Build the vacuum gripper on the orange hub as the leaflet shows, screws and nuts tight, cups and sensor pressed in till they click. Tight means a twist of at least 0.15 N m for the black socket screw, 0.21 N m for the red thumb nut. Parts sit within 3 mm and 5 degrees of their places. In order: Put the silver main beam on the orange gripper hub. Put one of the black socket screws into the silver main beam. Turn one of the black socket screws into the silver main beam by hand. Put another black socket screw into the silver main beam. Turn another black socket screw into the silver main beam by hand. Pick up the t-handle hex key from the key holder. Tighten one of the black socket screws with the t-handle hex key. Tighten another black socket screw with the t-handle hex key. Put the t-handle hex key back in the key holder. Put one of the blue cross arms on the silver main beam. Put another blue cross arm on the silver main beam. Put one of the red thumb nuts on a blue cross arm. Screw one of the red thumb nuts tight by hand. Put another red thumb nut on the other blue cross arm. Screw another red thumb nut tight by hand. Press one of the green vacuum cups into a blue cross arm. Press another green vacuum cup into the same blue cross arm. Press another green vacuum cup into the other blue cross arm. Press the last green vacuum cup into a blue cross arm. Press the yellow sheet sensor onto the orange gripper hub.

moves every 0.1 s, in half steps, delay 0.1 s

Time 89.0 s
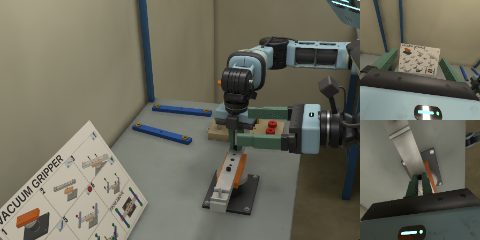C529 R534676521502600500584498446011e573627587 L524598419405507529530510595110e616636351

R498500500500608500500e500494500
R498500500500608500500
R498500500500610498500
R498500500500608498500
R498500500502608500500
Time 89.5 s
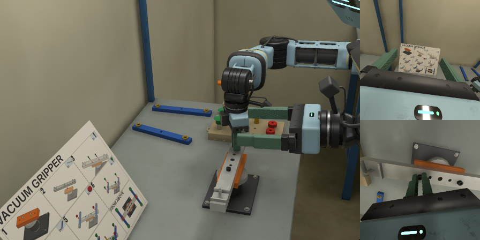C529 R534676521502600499498499400011e573627587 L524598419405507529530510595110e616636351

R498500500502608500500
R498500500502608500500
R498500500502608500500
R498500500500608500500
R498500500500608500500e498494498
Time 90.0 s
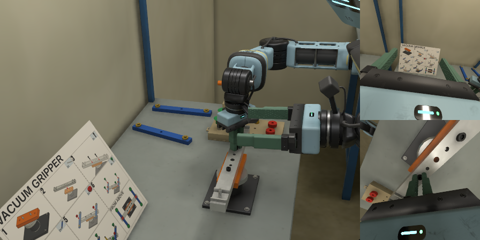C529 R534677521501600500414501449011e573628587 L524598419405507529530510595110e616636351

R498500500500608498500
R500500500500584500500
R500500500500542500500
hold
hold
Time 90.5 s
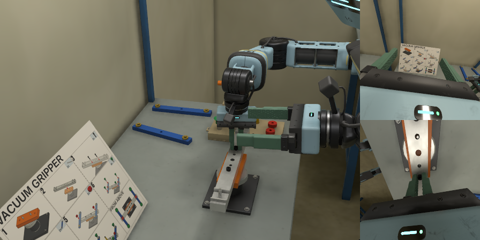C529 R534677521501600500401501515011e573628587 L524598419405507529530510595110e616636351

R498500500500500500511
hold
hold
hold
R502500500500492500500
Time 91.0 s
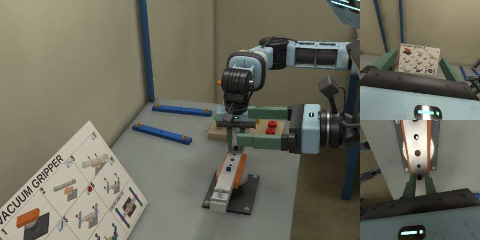C529 R534677521501600500401501516022e573627587 L524598419405507529530510595110e616636351

R502500500500454500500
R500500500500414500500
R500500500500396500500
R500500500500392500500
R500500500500390502500
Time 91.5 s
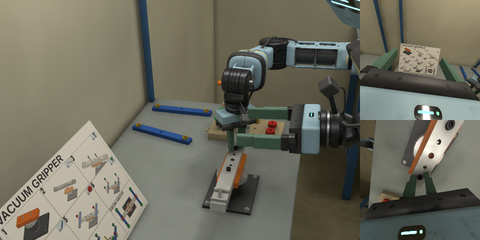C529 R534677521501600500411501454022e573628587 L524598419405507529530510595110e616636351

R500500500500390502500
R500500500500392500500
R500500500500392500500
R500500500500392502500
R500500500500392502500
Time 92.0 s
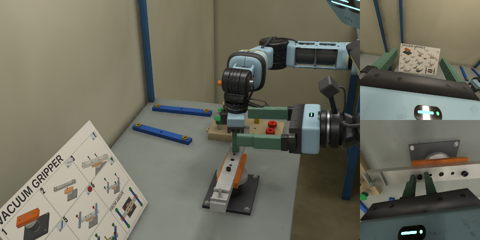C529 R534677521501600500493500400022e573628587 L524598419405507529530510595110e616636351

R500500500500392500500
R500500500500392500500e500492500
R500500500500392500500
R500500500500392502500
R500500500500392500500
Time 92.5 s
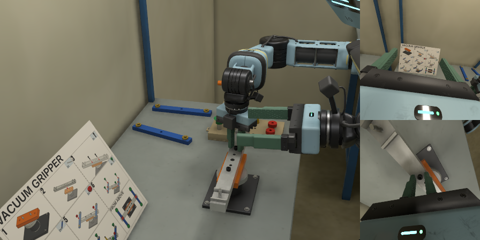C529 R534677521501600500581499442022e573627587 L524598419405507529530510595110e616636351

R500500500500392500500
R500500500500392500500
R500500500500392500500
R498500500500392500500
R500500500500392500500
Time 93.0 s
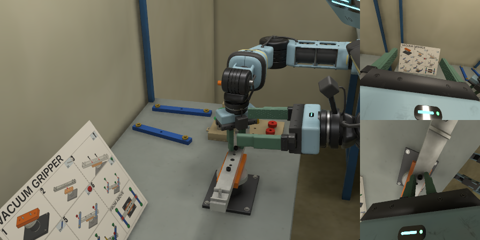C529 R534677521501600500592499539022e573627587 L524598419405507529530510595110e616636351

R500500500500392500500
R500500500498392500500
R500500500498392500500
R500500500500392502500
R500500500500390502500
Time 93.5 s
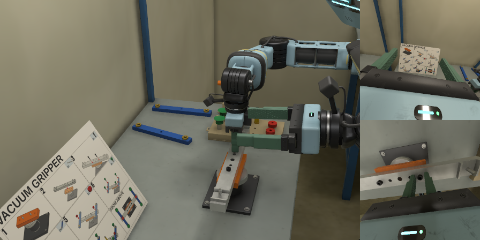C529 R534677521501600500515500599022e573627587 L524598419405507529530510595110e616636351

R500500500500390500500e500492500
R500500500500392500500
R500500500500400500500
R500500500500438500500
R500500500500478500500
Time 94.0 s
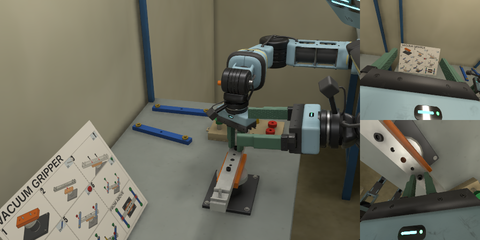C529 R534677521502600500428501569022e573626587 L524598419405507529530510595110e616636351

hold
R500500500500500500478
hold
hold
hold
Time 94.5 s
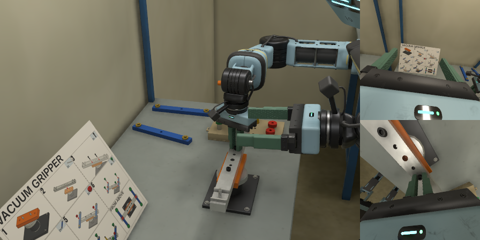C529 R534677521502600500425501566012e573626587 L524598419405507529530510595110e616636351

R500500500500508500500
R500500500500546500500
R500500500500586500500
R500500500500604500500
R500500500500606500500
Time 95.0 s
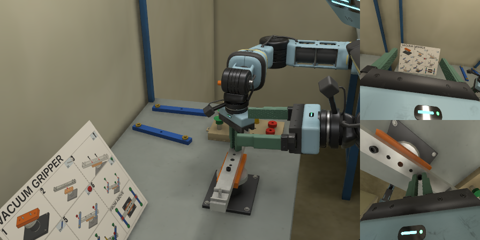C529 R534677521501600500460501592012e573627587 L524598419405507529530510595110e616636351

R500500500500608498500
R500500500500608498500
R500500500500608500500e500494500
R500500500500608500500
R500500498500608500500
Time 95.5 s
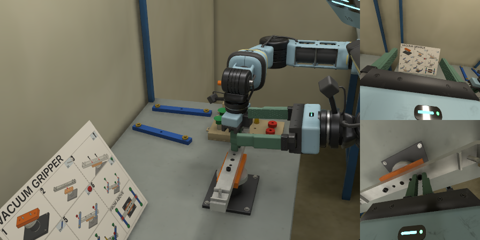C529 R534677521501600499557500582012e573627587 L524597419405507529530510595110e616636351

R500500498500608500500
R500500498500608498500
R500500498500608498500
R498500498500608500500
R498500498500608500500
